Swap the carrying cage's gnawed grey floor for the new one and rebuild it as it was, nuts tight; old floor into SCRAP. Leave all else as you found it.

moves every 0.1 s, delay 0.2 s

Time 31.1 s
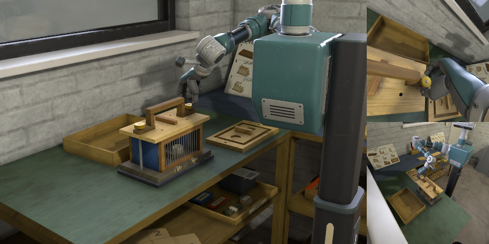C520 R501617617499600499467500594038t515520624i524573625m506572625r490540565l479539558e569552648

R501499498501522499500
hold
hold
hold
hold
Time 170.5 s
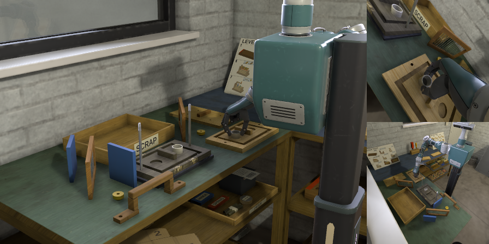C520 R545654647501600500403501524030t516525624i524569625m506570625r490543556l478542551e640568631

hold
Rt501508499i500497500m500496499
Rt500499500i500499500m500499500
Ri500501500m500501500
Rt500499500i500502500m500502500
Rt500499500i500503500m500503500
Rt500498500i500503500m500503500
Rt500491500i500508500m500508500r500498503l500499503
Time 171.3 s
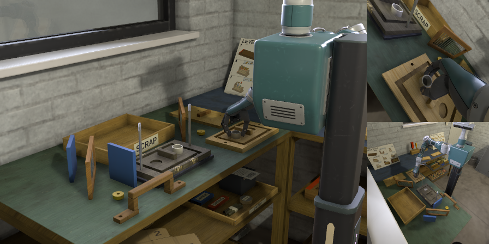C520 R545655647501600499403501524035t515522624i524572625m506573625r490543556l478542551e640568631

Rt500488500i500511500m500510500r500497504
Rr500498507l501498506
Rl500499503
Rr500500504
Rr500500502l500500502
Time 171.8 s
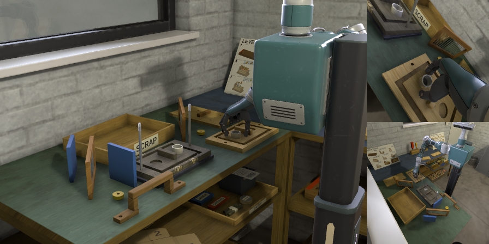C520 R545655647501600500403501524058t515511624i524583625m506583625r490540563l478540556e640568631

R500499499r500500502
R500498499r500500502
R500497498l501500502
R500496498
R500492498
R500485498l500499501
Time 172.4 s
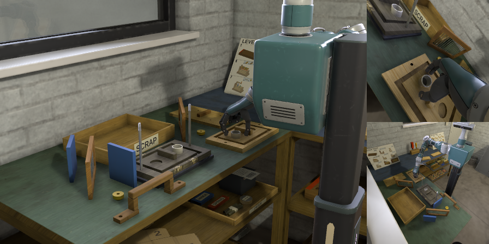C520 R545654647501600500403501524059t515510624i524583625m506583625r490540566l479540559e640568630

R499474498
R500464499
R499455499
R499448499e512503488
R497444497e508507491
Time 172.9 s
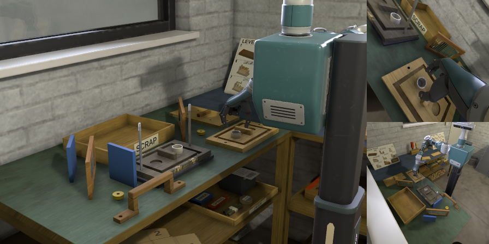C520 R545644647501600500403501524059t515510624i524583625m506583625r490540566l479539560e644567627

R494443495
R486449488501502500500
R475458478502504499500
R464471470504505498500
R457485465505506498500
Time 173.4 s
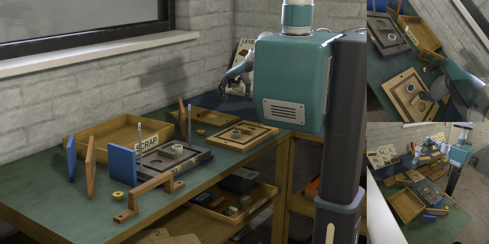C520 R541615644501600501403501526059t515510624i524583625m506583625r490540566l479539560e644568627

R454495463505506499500
R454499462505506499500
R455500461504506499500
R455500461504507499500e419486526
R455501461505507499500e412483517
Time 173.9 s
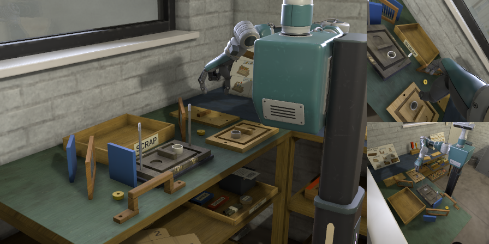C520 R522609628505600508406502534059t515510624i524583625m506583625r490540566l479539560e621563643

R455501461506507498500
R457509462505506498500
R461520465504505499500
R471535472503504499500
R483546482502502500500e462520491
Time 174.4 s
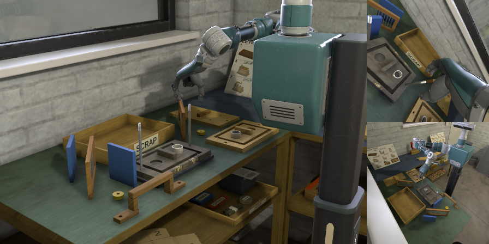C520 R497612608510598516411501546059t515510624i524583625m506583625r490540566l479539560e568558649

R493551491
R498550497
R501543499
R501533498
R500521498
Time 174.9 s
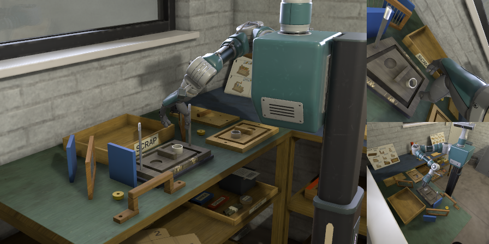C520 R490635603511598518413501549059t515510624i524583625m506583625r490540566l479539560e557570646

R500510498
hold
hold
R501507500t500504500i500497500m500498500e500501500
R501514500t500506500i500495500m500496500e501504501
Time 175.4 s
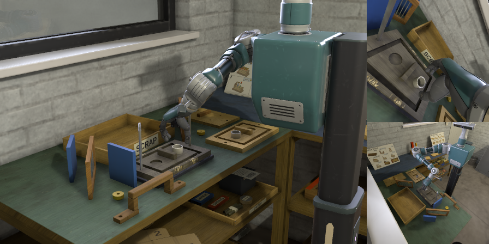C520 R490643603510598518413500549059t515510624i524583625m506583625r490540566l479539560e556573645

R501517500i500495500m500496500e500508499
R500515499t500502500i500499500m500499500e500508499
R500510498t500507500i499497500m500497500r500500498l500501498
Rt500501500i500499500m500500501r500500499l500500499
Rt500507500i500495500m500496500r500500499
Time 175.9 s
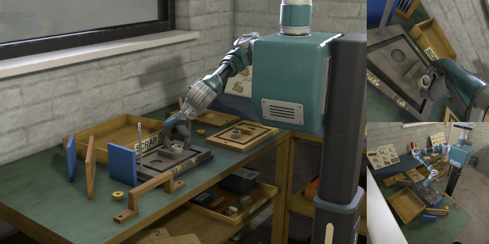C520 R490650603511598518413500549048t515516624i524579625m506580625r490540566l478539559e556576645

Rt500497500i500501500m500499500r500500501l501500501
R501500499t500501500i500498500m500498500
Rt499503500i500495500m500493500
R501501499i500495500
Rt500504500i500495500
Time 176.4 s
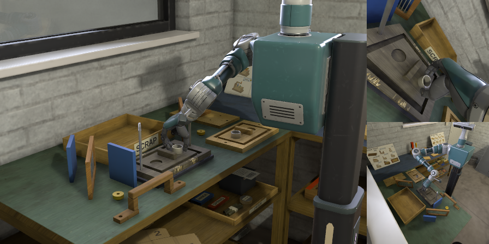C520 R491650603510598518413500549041t515519624i524575625m506575625r490540566l479539560e556577645

R500501498t500504500i500495500m500496500
Rt500501500i500499500m500499500
Rt501508499i500498500m500496499r500500498l500500499
Rt501515497i499495499m500494498r500500497l500500497
Rt502517496i499494498m500493497
Rt501517496i499491498m500490497r500500497l501500497
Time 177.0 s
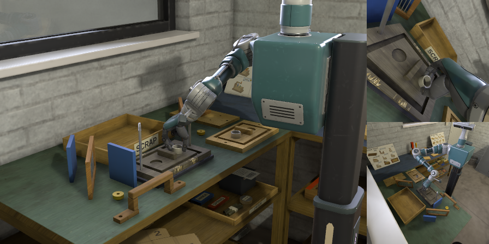C520 R490650603510598518413500549033t515522624i524570625m506570625r490540566l479539559e556577645

Rr500500497
R500499499l501501498
R500493499r500500497l500500498
R501485499
R501475499r500501497l500500498
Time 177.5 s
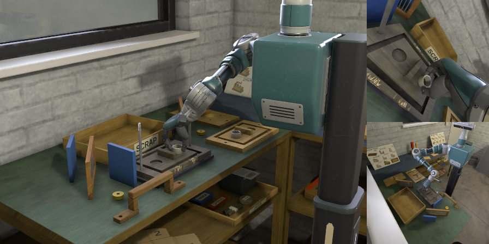C520 R490650603511598518413500549030t515524624i524569625m507570625r490540560l479540555e556577645

R500467499e504480504
R499457498e504475504
R500449498r499501498l500501499e506473504
R501444499
R503443501e512470504
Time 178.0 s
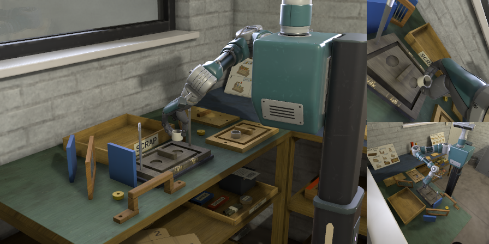C520 R491632603510598518413500549030t515524624i524569625m507569625r490541557l479540552e557567646

R509446507r500502499l500501499e520470504
R517452514e533476507
R529465524500498500500e554487510
R537478532500495500500
R542490536500494500500
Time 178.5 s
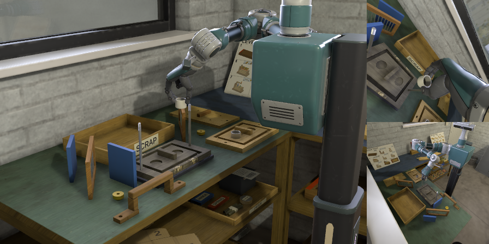C520 R497607609510598518412500548030t515524624i524569625m507569625r490543556l478542551e571554649

R543496537500495500500
R543500536500496499500
R542500536501496499500
R542500537501496500500
R543500537500496500500
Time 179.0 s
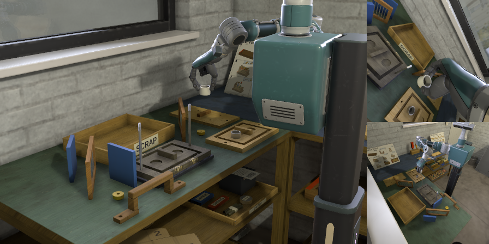C520 R519604628508598519408500540030t515524624i524569625m507569625r490543556l478542551e611561647

R544500538500495500500
R543500537500495500500
R543500537501496500500e547516461
R543500537501496499500e539516464
R542503537500495499500e532514467
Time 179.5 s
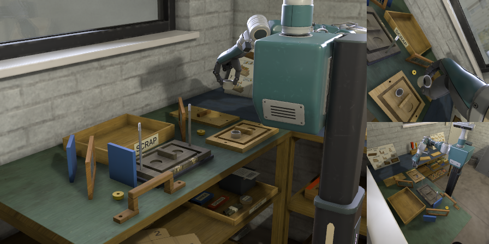C520 R541604648506598520405500532030t515524624i524569625m507569625r490543556l478542551e642568629

R541509536500494499500e525510471
R536521531e519509475
R529535524501497499500
R517547515
R508554507
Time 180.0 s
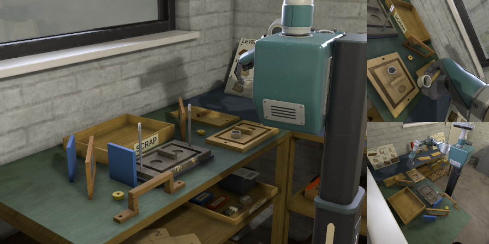C520 R559610664505598520403500526030t515524624i524569625m507569625r490543556l478542551e653573617

R502556501e500502500
R500555498
R499550498
R499542498
R499532499e494501508
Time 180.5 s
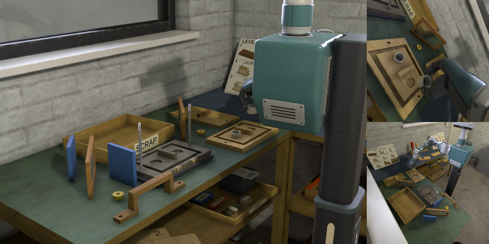C520 R562640667506598520403500525030t515524624i524569625m507569625r490543556l478542551e653573615

R500523498e496502505
R500512499e497503503
Re499501501
R499499499
hold
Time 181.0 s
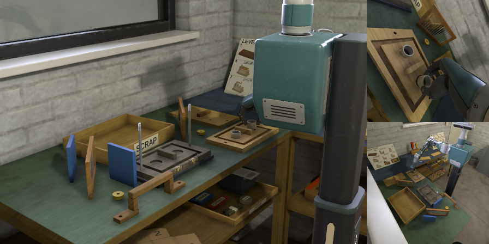C520 R562651667506598521403500525030t515524624i524569625m507569625r490543556l478542551e651574618

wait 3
R498499498
hold
hold
R500500499
hold
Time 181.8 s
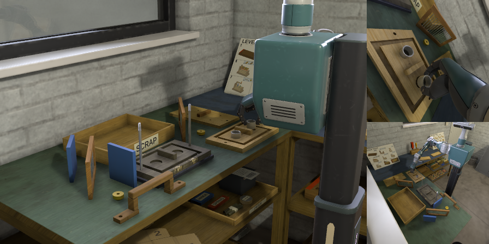C520 R562650667506598520403500525030t515524624i524569625m507569625r490543556l478542551e651574618

R500500499499500500500
R499501500498500500500
R499502501497500500500
R499503501t502517495
R499504499
R499505498
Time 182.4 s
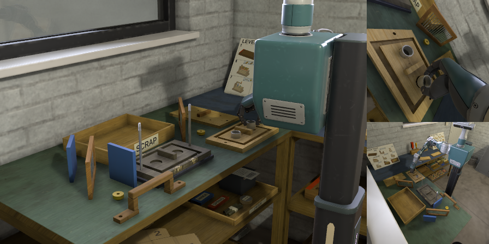C520 R562651667505598517403501525030t515524624i524569625m507569625r490543556l478542551e650573619

R500505498
R500504499
R500503499
R500504499
R500504498e497495504
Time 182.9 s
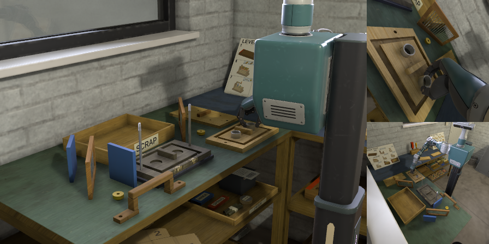C520 R562654667505598517403501525030t515524624i524569625m507569625r490543556l478542551e650573620

hold
R499500499e500502500
R500499499e500504499
hold
hold
